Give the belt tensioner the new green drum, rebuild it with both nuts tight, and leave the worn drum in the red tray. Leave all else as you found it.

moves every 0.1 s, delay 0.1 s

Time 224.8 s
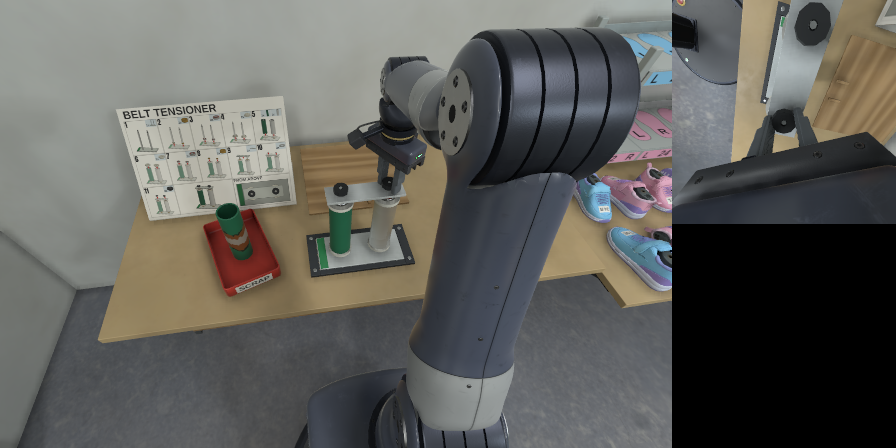C551 R527627377500600500454500589030e530533300 E492551

R501500500501559500500
R501500500501558499500
R501500500501558499500
R501500500501557499500
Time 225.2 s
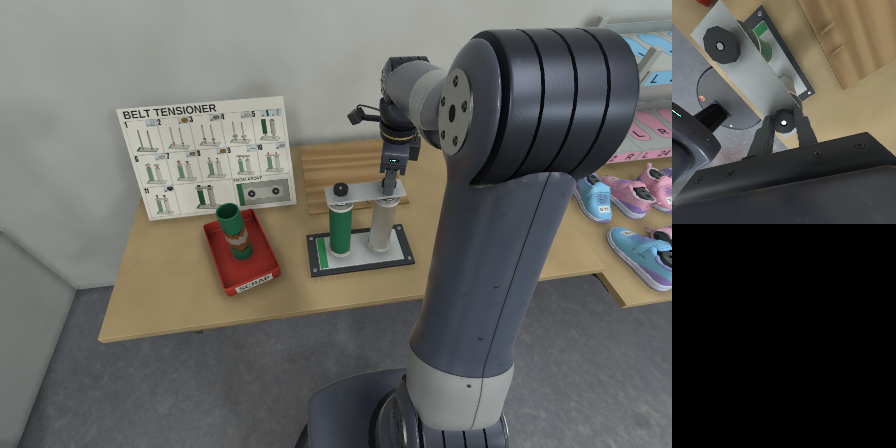C551 R527627377500600499539501592030e530533300 E492551

R501500500501558499500
R501500500501559499500
R501500500501558499500
R501500500501557498500
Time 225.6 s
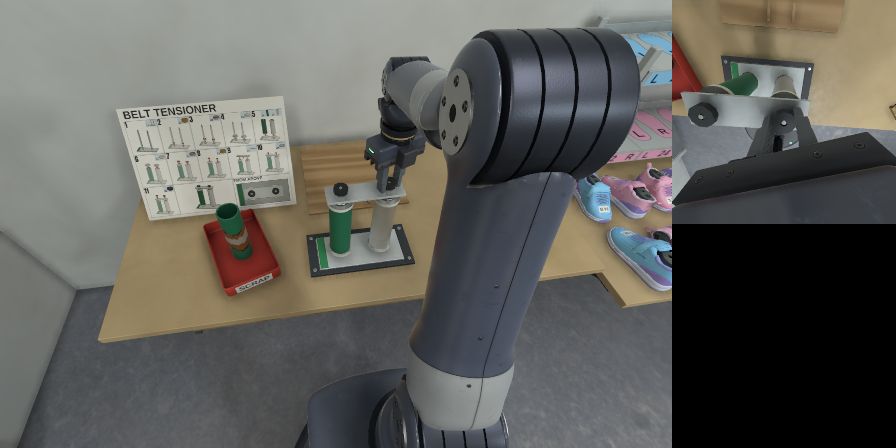C551 R529625376499600499595501530030e533530299 E492551

R501500500501558498500
R501500500501558498500
R501500500501558499500
R501500500500557499500
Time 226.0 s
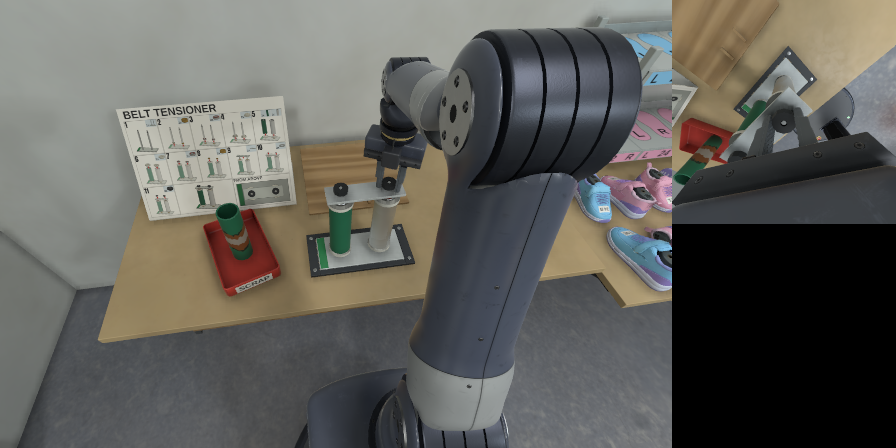C551 R529625376499600500585501447030e533530298 E492551

R501500500500558499500
R501500500500558499500
R501500500500559499500
R501500500500559499500
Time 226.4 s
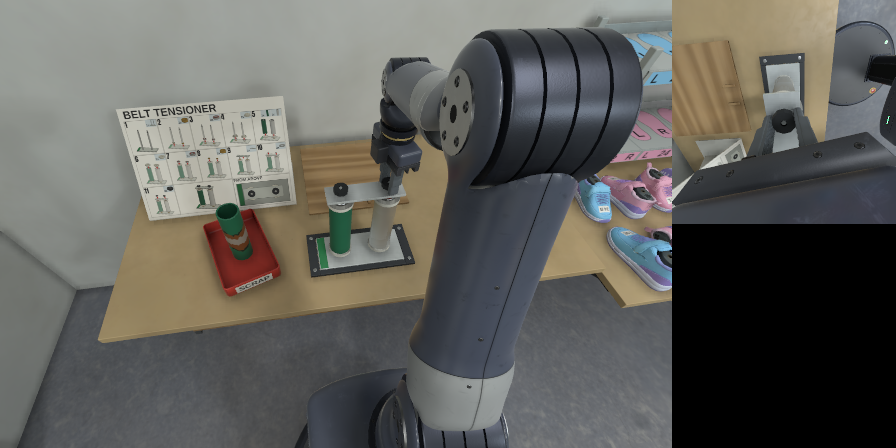C551 R529625376499600500514500401030e533530298 E492551

R501500500500558499500
R501500500500557499500
R501500499500559499500
R501500499500558499500
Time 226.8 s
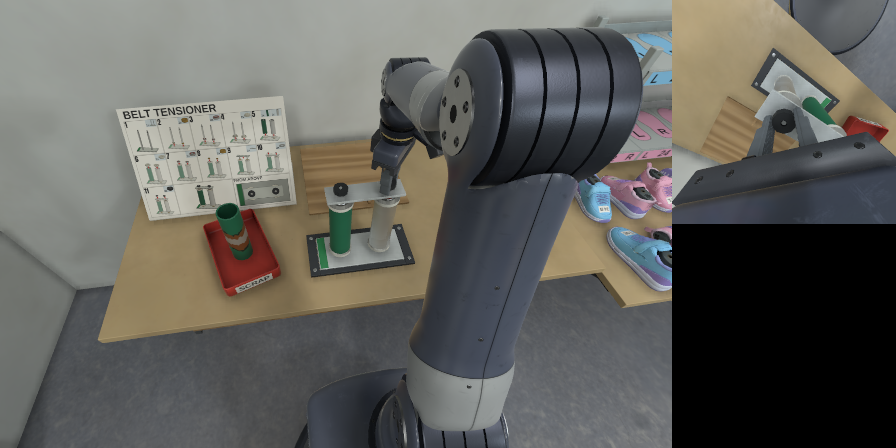C551 R529625376499600501434500425030e533530298 E492551

R501500499500553499500
R501500499500531499500
R501500499499512499500
hold
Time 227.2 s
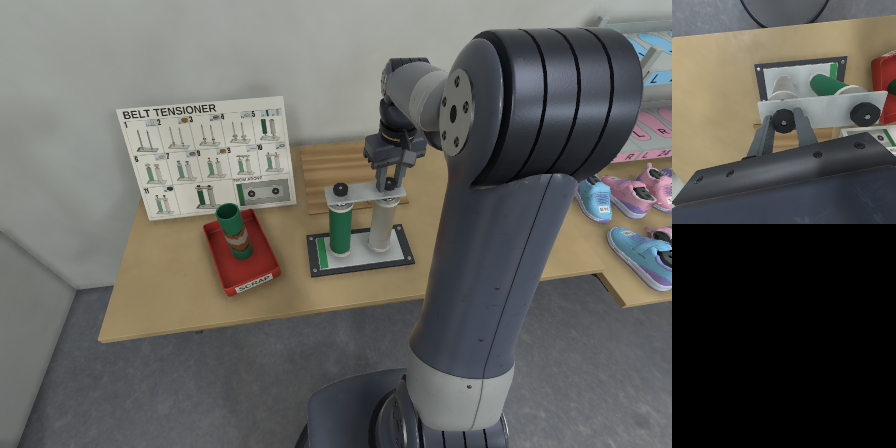C551 R527627377499600500406499467030e530532299 E492551

hold
R501500499500500499510
R501500499500500499508
hold
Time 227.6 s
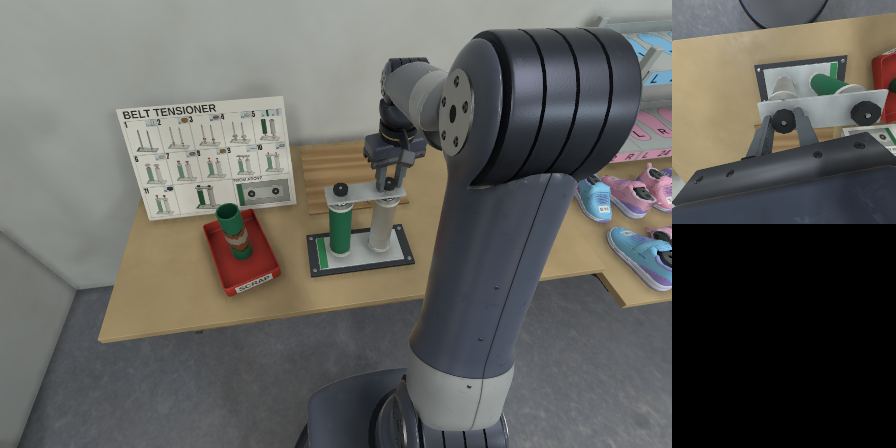C551 R527627377500600500406500467038e530532299 E492551

hold
R501499500500494500500
R501499500500473500500
R500499500500453500500
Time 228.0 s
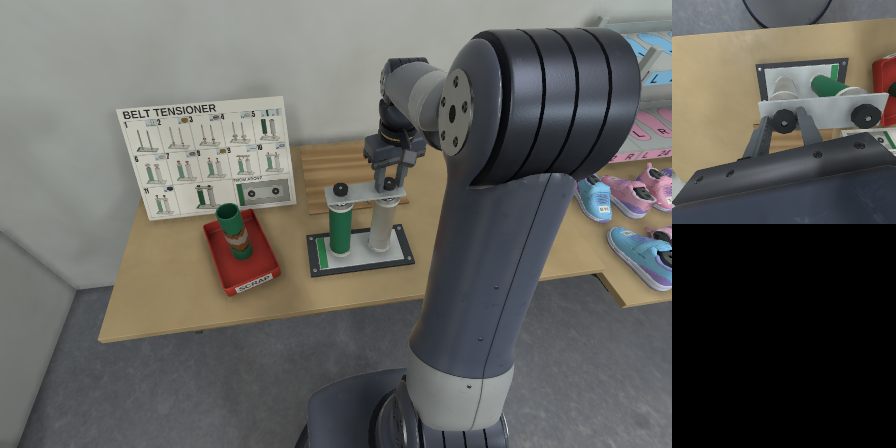C551 R527627377500600500412500452038e530532300 E492551

R500499499499443500500
R500500499499442500500
R501500500500443501500
R501499500500441501500
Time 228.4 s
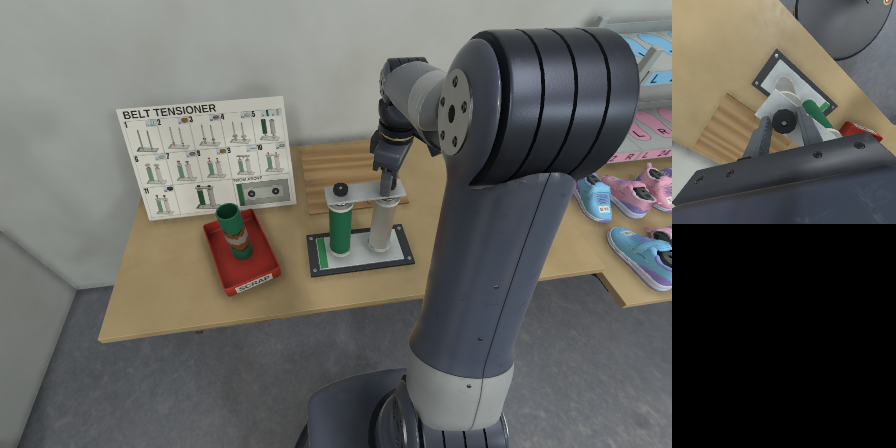C551 R527627377500600500479500402038e530533300 E492551

R501499499499442500500
R500500499499441500500
R500500499500441500500
R500499499500441500500
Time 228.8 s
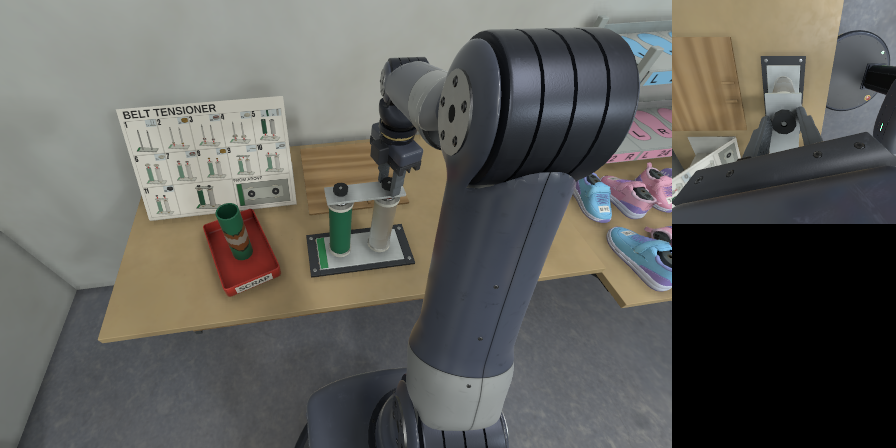C551 R527627377500600500561500421038e530532300 E492551

R500499500500442500500
R501500500499442500500
R501500499499442500500
R501499499499442500500
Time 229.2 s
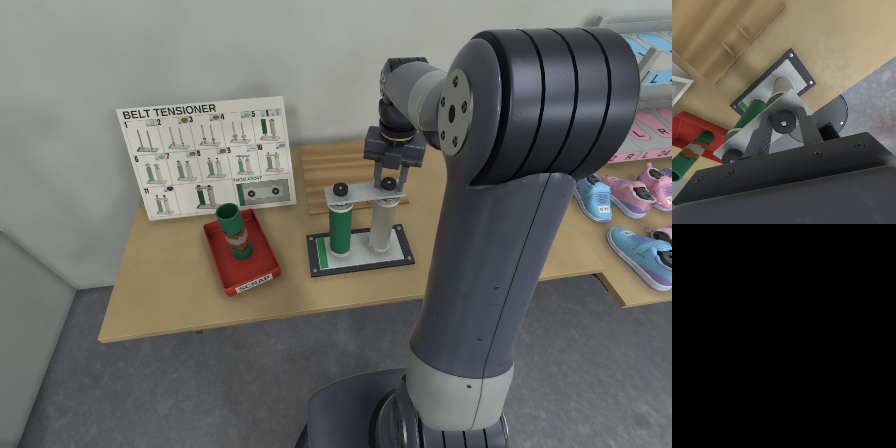C551 R527627377500600500600500495038e530533300 E492551

R500499499500442501500
R500500500500441501500
R501500500500441500500
R501500500500442500500
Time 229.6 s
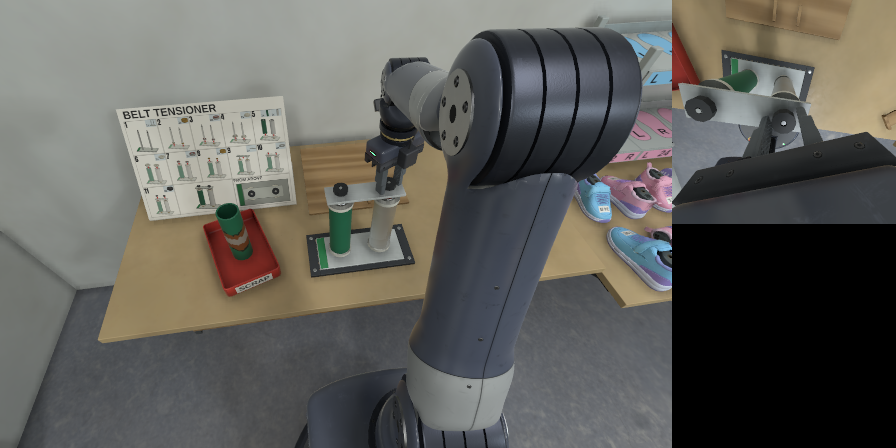C551 R527627377500600500568500573038e530532300 E492551

R500499499499442500500
R500499499499441500500
R500499499500441500500
R501500499500441500500
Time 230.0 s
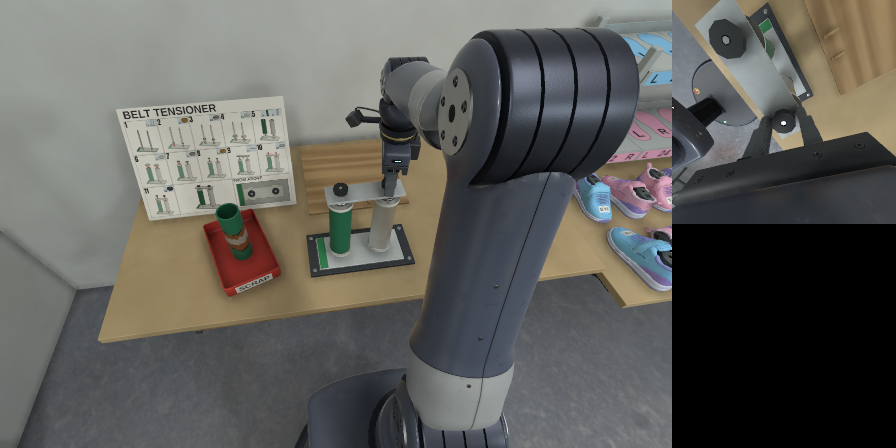C551 R527627377500600500487500599038e530533300 E492551

R501500499500442500500
R500500500500441500500
R500499500500442500500
R500499500499448500500
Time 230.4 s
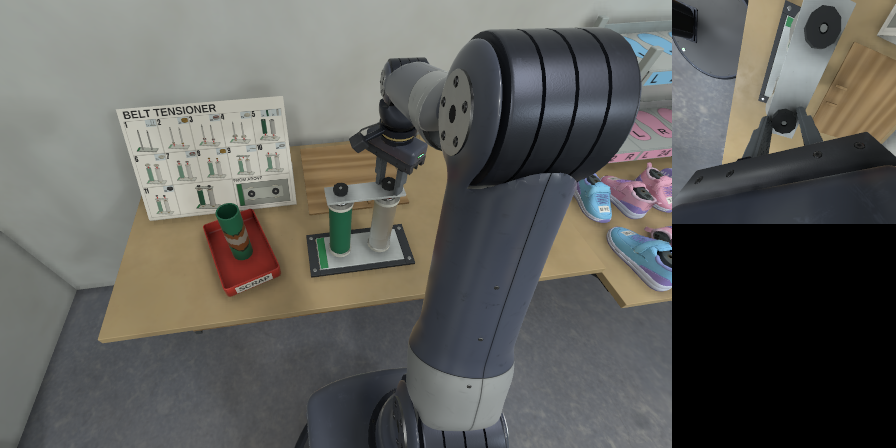C551 R527627377500600500416500554038e530532300 E492551

R501499499499468500500
hold
hold
hold
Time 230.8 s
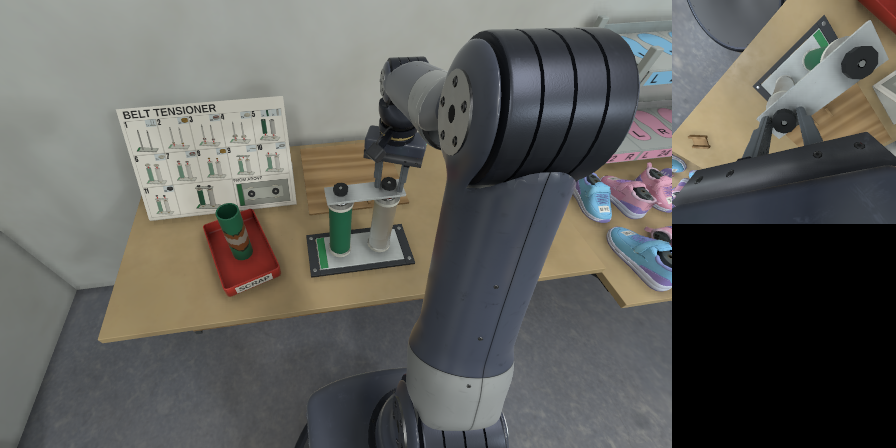C551 R527627377500600500404500529038e530533300 E492551

R500500500501500500482
hold
hold
hold
R501499499500506500500
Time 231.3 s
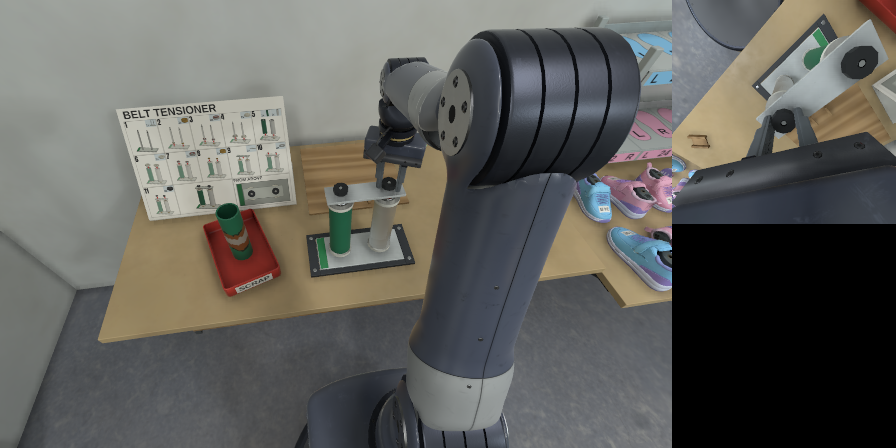C551 R527627377500600500404500529030e530532300 E492551

R501499499500527500500
R501499499500547500500
R501499499500556500500
R500499499501558500500
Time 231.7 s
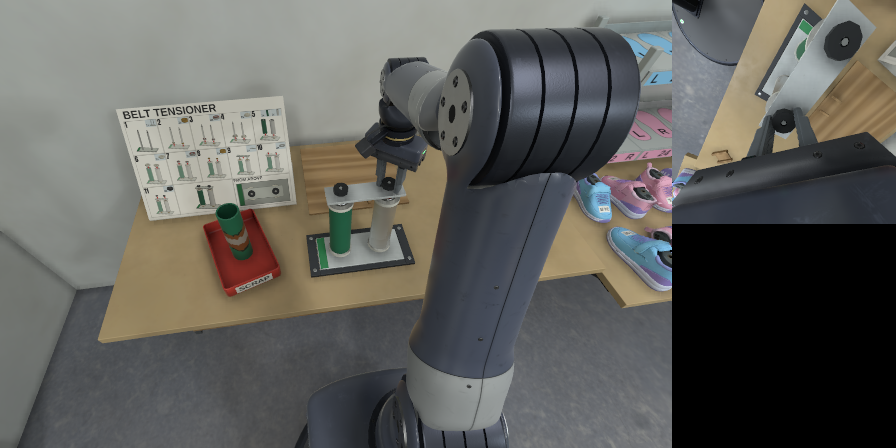C551 R527627377500600500428500569030e530533300 E492551

R500499499501559500500
R500499499501558500500
R500499500501558500500
R500499500501557500500
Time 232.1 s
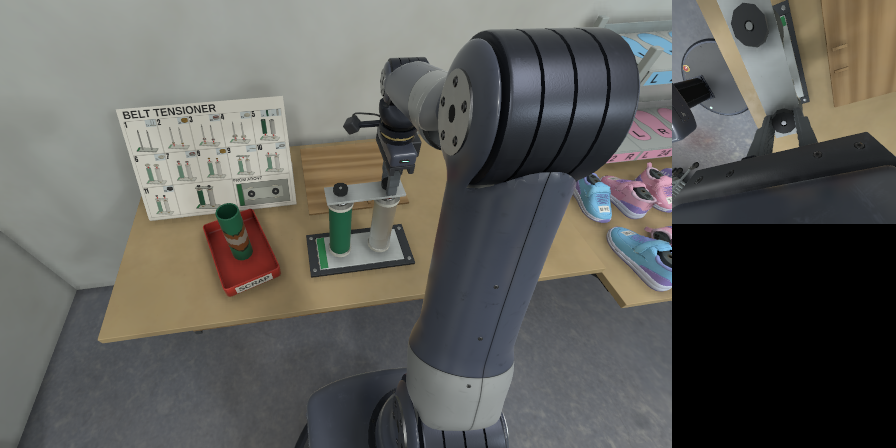C551 R527627377500600499507501600030e530533300 E492551

R500500500501559499500
R500500500501559499500
R501500500501559499500
R501500500501559499500
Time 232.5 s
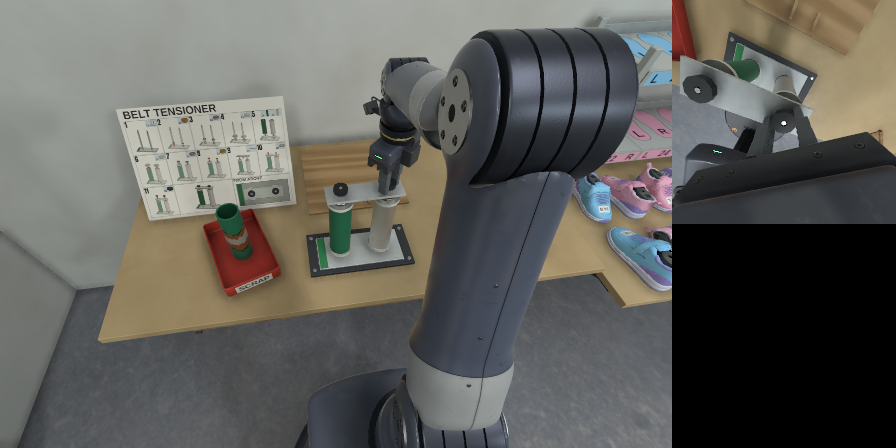C551 R529625376499600499580501559030e533531299 E492551

R501500500501558499500
R501500500501559498500
R501500500501558498500
R501500500501559498500
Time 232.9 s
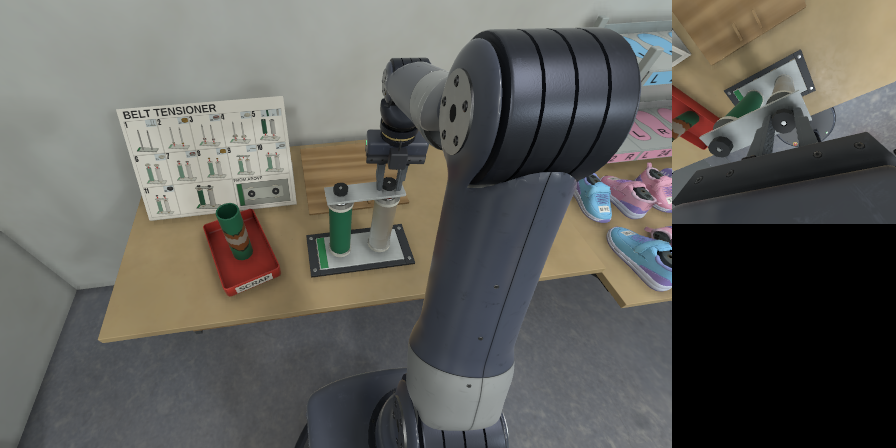C551 R529625376499600500597501477030e533530299 E492551

R501500500500558498500
R501500500500559499500
R501500500500559499500
R501500500500559499500
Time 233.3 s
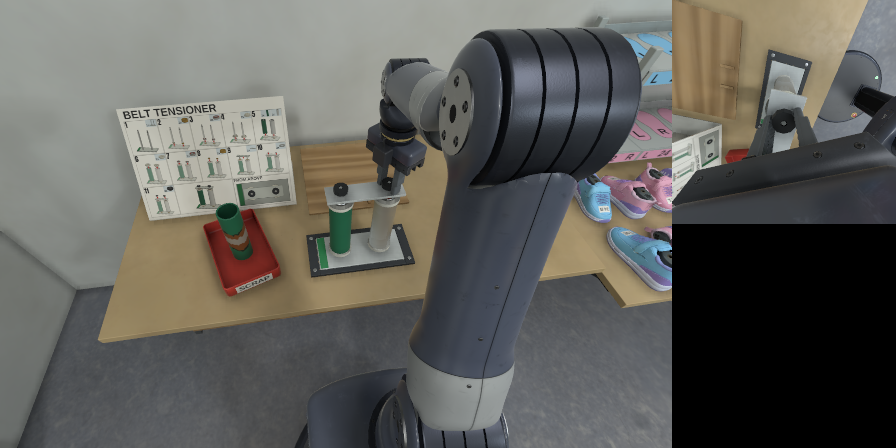C551 R529625376499600500545501410030e533530299 E492551

R502500500500557499500
R502500500500557499500
R502500500500559499500
R502500499500559499500
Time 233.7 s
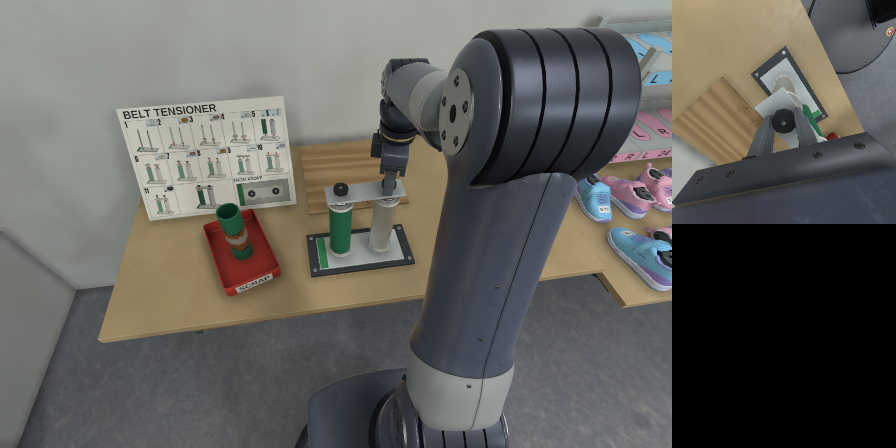C551 R527628377499600500461500408030e530533300 E492551

R501500499500558499500
R501500499500553499500
R501500499500531499500
R501499499500510499500
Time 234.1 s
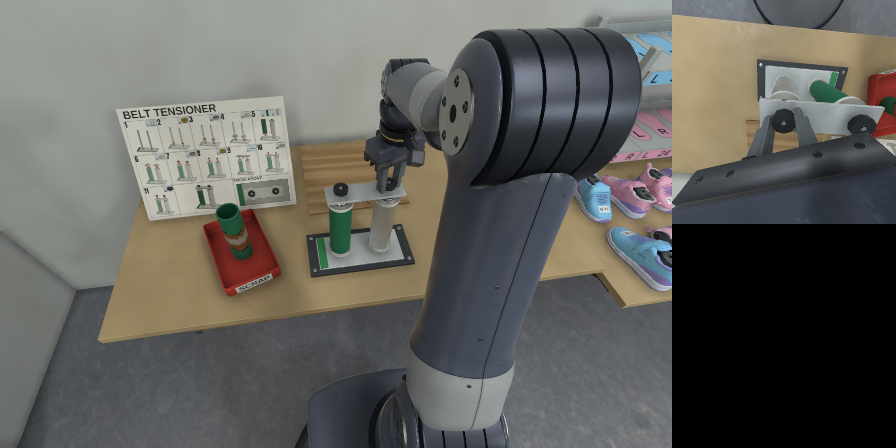C551 R527628377499600501407499463030e530532300 E492551

hold
hold
R501499499499500499510
R501499499499500499508
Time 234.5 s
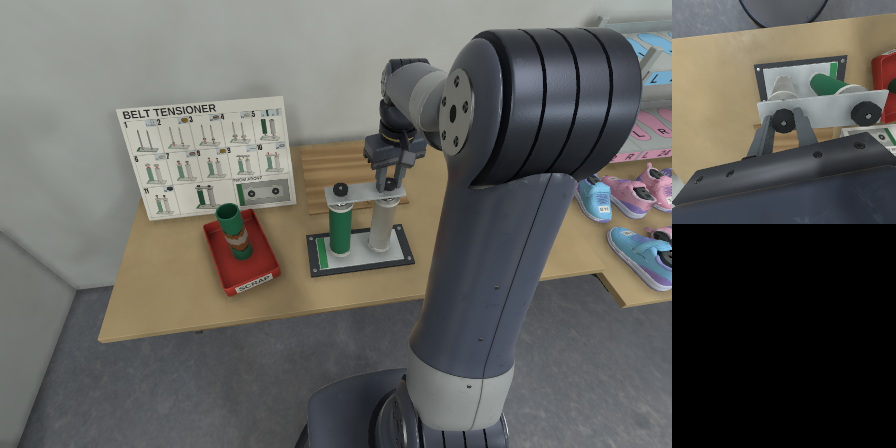C551 R527628377499600500406499467032e530533300 E492551

R501500499500500499500
hold
R500499500500495500500
R500499500500476500500
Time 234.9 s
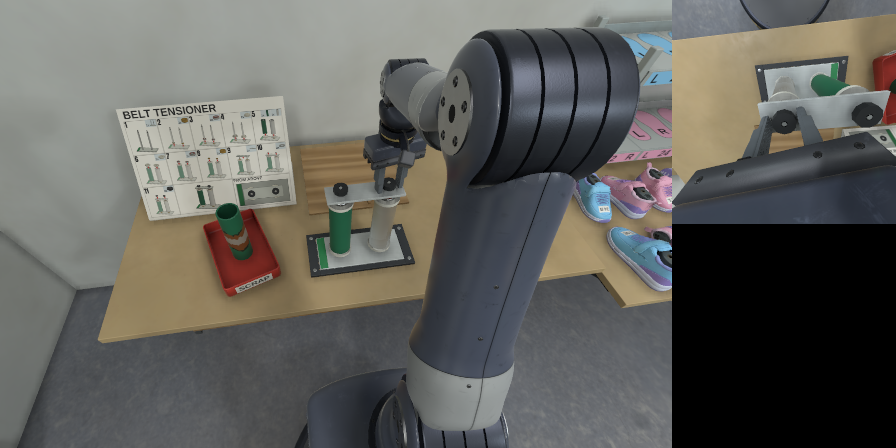C551 R527628377500600500407500464038e530533300 E492551

R501500499500458500500
R501500499500450500500
R501499500499447500500
R500499500499447500500
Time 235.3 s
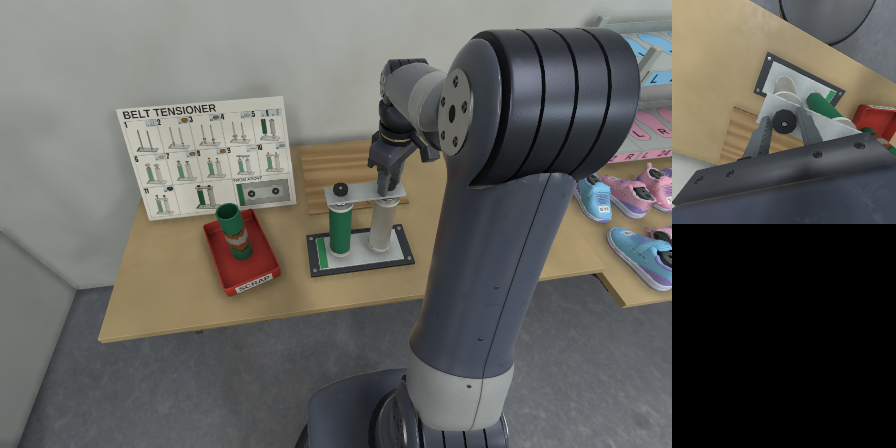C551 R527628377500600500451500413038e530533300 E492551

R500500499500447501500
R501500499500448501500
R501499499500447500500
R500499500499448500500
